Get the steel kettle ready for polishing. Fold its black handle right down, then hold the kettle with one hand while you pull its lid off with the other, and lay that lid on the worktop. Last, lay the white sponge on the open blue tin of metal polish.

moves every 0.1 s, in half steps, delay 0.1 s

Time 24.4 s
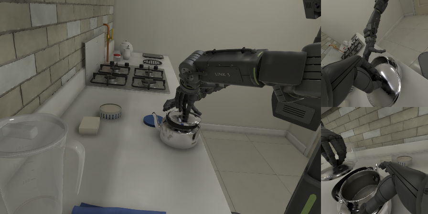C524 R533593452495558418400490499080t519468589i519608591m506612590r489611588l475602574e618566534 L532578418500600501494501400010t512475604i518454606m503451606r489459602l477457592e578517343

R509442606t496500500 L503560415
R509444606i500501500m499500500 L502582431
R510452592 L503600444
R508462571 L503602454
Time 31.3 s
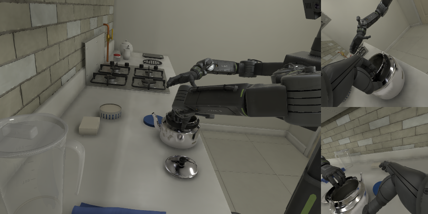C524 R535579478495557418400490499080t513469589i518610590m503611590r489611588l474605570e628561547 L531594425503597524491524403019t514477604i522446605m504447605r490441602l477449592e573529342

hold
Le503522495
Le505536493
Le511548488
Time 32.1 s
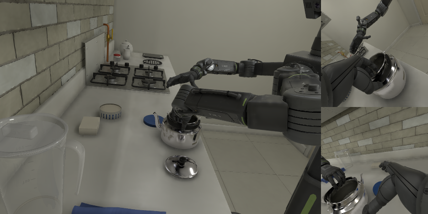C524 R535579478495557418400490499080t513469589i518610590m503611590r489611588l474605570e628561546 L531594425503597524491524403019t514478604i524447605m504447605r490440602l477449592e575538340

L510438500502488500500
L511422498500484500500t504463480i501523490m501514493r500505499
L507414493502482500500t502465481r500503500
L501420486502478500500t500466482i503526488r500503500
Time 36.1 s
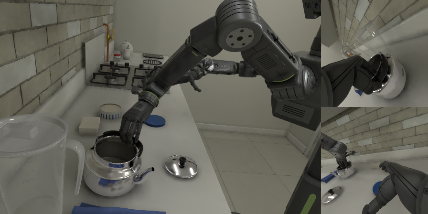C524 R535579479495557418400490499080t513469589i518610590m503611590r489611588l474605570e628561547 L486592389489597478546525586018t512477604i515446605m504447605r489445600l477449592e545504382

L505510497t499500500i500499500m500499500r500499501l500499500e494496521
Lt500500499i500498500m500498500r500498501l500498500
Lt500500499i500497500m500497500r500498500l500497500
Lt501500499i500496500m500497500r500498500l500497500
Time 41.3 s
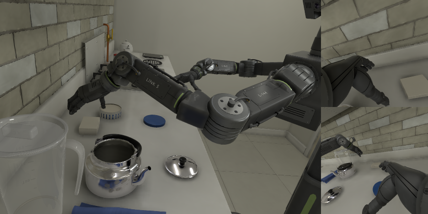C524 R535579478495558418400490499080t513469589i518610590m503611590r489611588l474605570e628561547 L450580412482592536593504537081t512510603i518412604m503412605r489411603l476413586e544558368

L477516624503530517500e474570607
L484508609501524515500e481550596
L492502588502520511500e486534579
L498498561500514508500e491520555
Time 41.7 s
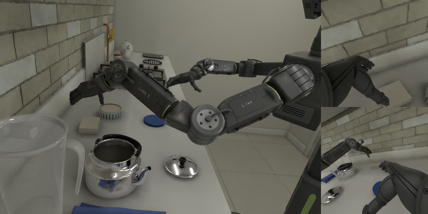C524 R535579478495558418400490499080t513469589i518610590m503611590r489611588l474605570e628561547 L444584434481589541597512519081t512510603i518412604m503412605r489411603l476413586e539571385

L502498533
hold
hold
hold
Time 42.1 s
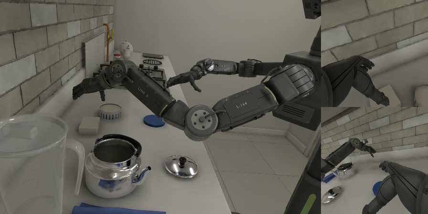C524 R535579478495557418400490499080t513469589i518610590m503611590r489611588l474605570e628561547 L443584442480588543598516513081t512510603i518412604m503412605r489411603l476413586e538574392

hold
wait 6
L504528499
L504558499502500500500
L504584499
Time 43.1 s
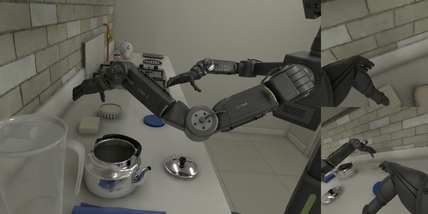C524 R535579478495557418400490499080t513469589i518610590m503611590r489611588l474605570e628561547 L443586442480588543598516513081t512510603i518412604m503412605r489411603l476413586e539574392

L502588498
L502588498
L504584499
L504574499
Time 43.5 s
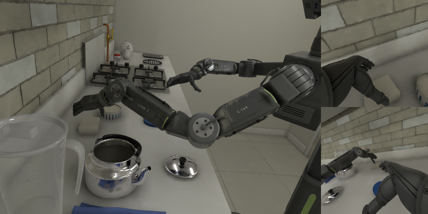C524 R535579478495558418400490499080t513469589i518610590m503611590r489611588l474605570e628561547 L443602441480588544598515513081t512510603i518412604m503412605r489411603l476413586e542580392

L504562499t500493501i500506501m500503500r500502500
L504542501t500487501i500512501m500508500r500507500l501505503
L504522501t500484501i500514501m500512500r500511500l501507504
Lt500487500i500512500m500512500r500511500
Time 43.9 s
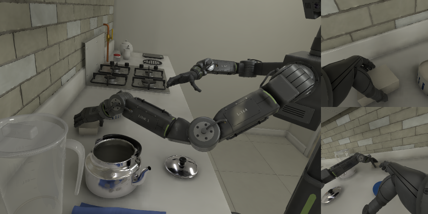C524 R535579478495558418400490499080t513469589i518610590m503611590r489611588l474605570e628561547 L443612441480588544598516513069t512501604i518421605m504417605r490416603l477415588e544584393

Lt500494500i500510500m500512500r500511500l500508503
Lt500492500i500504500m500510500r500511500l500510502
Li500505500m500505500r500504500l500509502
Li500504500m500505500r500504500l500506500
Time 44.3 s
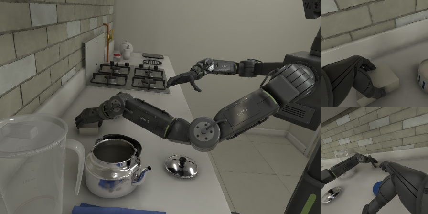C524 R535579478495557418400490499080t513469589i518610590m503611590r489611588l474605570e628561547 L443612441480588544598516513053t513494604i518429605m504429606r489429603l477427592e544584394

Li500502500m500501500r500505499l500505500
L504484501t500490500i500504500m500502500r500506500
L504464501t500485499i500506499m500503499
L504436503
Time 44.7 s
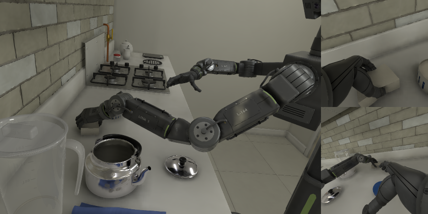C524 R535579478495557418400490499080t513469589i518610590m503611590r489611588l474605570e628561547 L443612441480588544598515513049t514492605i518431605m503430606r489432602l477432592e544584394

L505414507t500487498i500506499m500504499r500504500l500503500
L513412527t500488499i500506500m500505500r500505499l500504500
L522424551t499488499i500506500r500506499l500504500
L535446580t499491499l500504500
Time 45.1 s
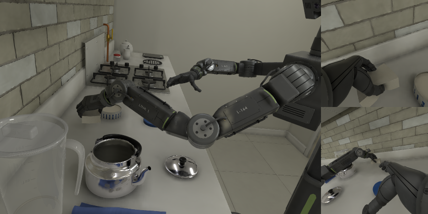C524 R535579478495558418400490499080t513469589i518610590m503611590r489611588l474605570e628561547 L444599444480588543598516513040t514486604i518434605m503433605r489434602l477434591e542581393

L542466604t499493499i500504500m500503500r501505500l500504500
L547476620t499495499i500503500r501505500l500504500e494508562
L549482624t498496500i500502500e494506568
L543484609
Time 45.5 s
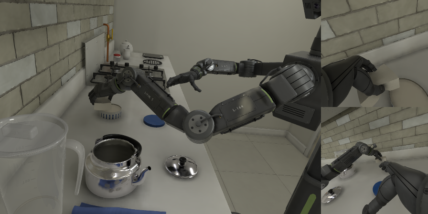C524 R535579478495557418400490499080t513469589i518610590m503611590r489611588l474605570e628561547 L451593462480588543598516513040t514488605i518436605m503435605r490437603l476437592e541581400

L538486587t498495500i500501500
L524490554t499494499
L513494525t499494499m500501500
hold
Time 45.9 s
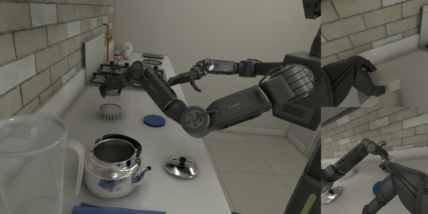C524 R535579478495557418400490499080t513469589i518610590m503611590r489611588l474605570e628561547 L456591475480588543598516513043t514490605i518435606m503435605r490438603l476438592e540582410

L504498501t499494500
hold
L504500501i500501500
L504510501
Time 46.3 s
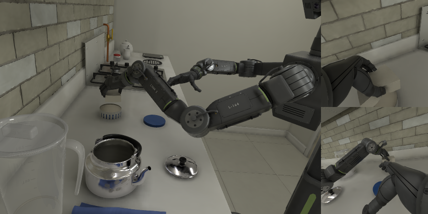C524 R535579478495558418400490499080t513469589i518610590m503611590r489611588l474605570e628561547 L456591476480588544598516513044t514492605i518435606m503435606r490438603l476438592e540582410

L504526501
L502538498t499489499i500504499m500502499
L502544498t499484498i500506499m500503499
L502542498t499483498i500506499
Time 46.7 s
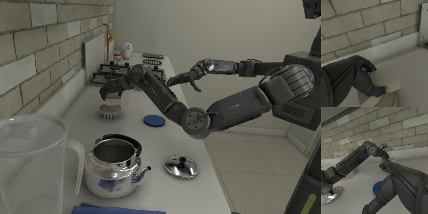C524 R535579478495557418400490499080t513469589i518610590m503611590r489611588l474605570e628561547 L456596476480588544598516513043t514491605i518435605m503435605r490438603l476438592e541584410

L504540501t499487499
L504528501t499495500i500499501m500498500r500498501l500496501
L504518499t498509501i500487502m500487501r500486501l500485499
Lt498520499i500478500m500478500r500481500l499478496
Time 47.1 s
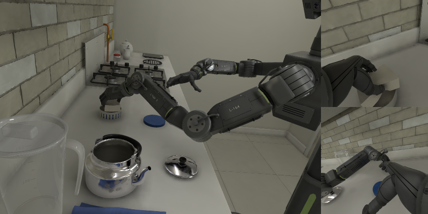C524 R535579478495557418400490499080t513469589i518610590m503611590r489611588l474605570e628561547 L456602476480588544598516513041t514488605i517435606m503434605r489436603l476435592e543586410

Lt499520498m500480500r500481499l500482495
L502498500t499517497i500487497m500487499r500483498l501490496
Lt500507498i500495498m500495499r500491499l501495497
Lt500501500l500498499
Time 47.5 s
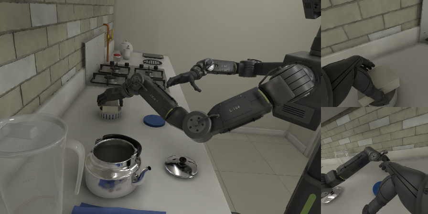C524 R535579478495557418400490499080t513469589i518610590m503611590r489611588l474605570e628561547 L456603476480588544598516513081t512510603i518413605m503412605r489412603l476415587e543586410

L504496501r500501500
L504486499r500501500
L504470499
L504448499
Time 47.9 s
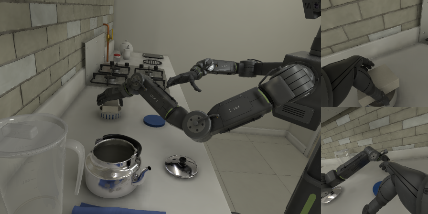C524 R535579478495557418400490499080t513469589i518610590m503611590r489611588l474605570e628561547 L456602476480588544598516513081t513509604i518412604m503411605r489412602l476413586e543586410

L506428499i500500501
L518416493
L533410488
L551410480
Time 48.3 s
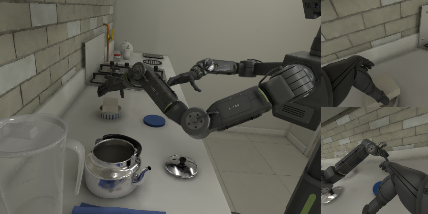C524 R535579478495557418400490499080t513469589i518610590m503611590r489611588l474605570e628561547 L457590475480588544598516513081t513509604i518412604m503411605r489412602l476413586e541583410

L565412472e492482460
L562424474e491478455
L553438478e484462448
L535462487e486464458
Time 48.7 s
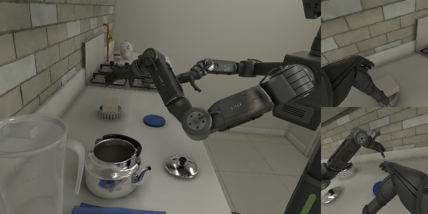C524 R535579478495557418400490499080t513469589i518610590m503611590r489611588l474605570e628561547 L467576471480588544598516513081t513509604i518412605m503411605r489412602l476413586e540581404

hold
L509494498
hold
hold
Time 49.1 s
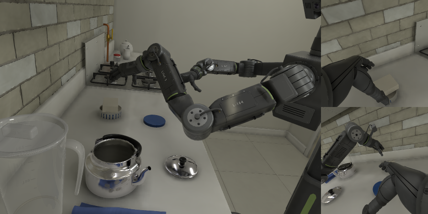C524 R535579478495557418400490499080t513469589i518610590m503611590r489611588l474605570e628561547 L470573470480588543598516513081t513509604i518412605m503411605r489412602l476413586e538576398

hold
hold
hold
hold
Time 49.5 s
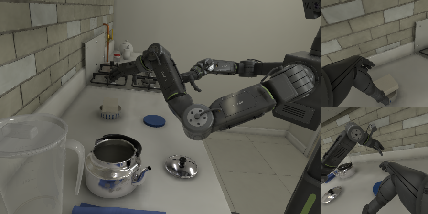C524 R535579478495557418400490499080t513469589i518610590m503611590r489611588l474605570e628561547 L470573470480588544598516513081t513509604i518412605m503411605r489412602l476413586e538576398

hold
hold
hold
hold
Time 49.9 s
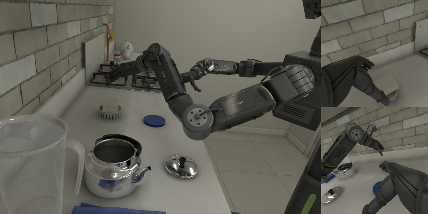C524 R535579478495557418400490499080t513469589i518610590m503611590r489611588l474605570e628561547 L470573470480588544598516513081t513509604i518412605m503411605r489412602l476413586e538576398

done
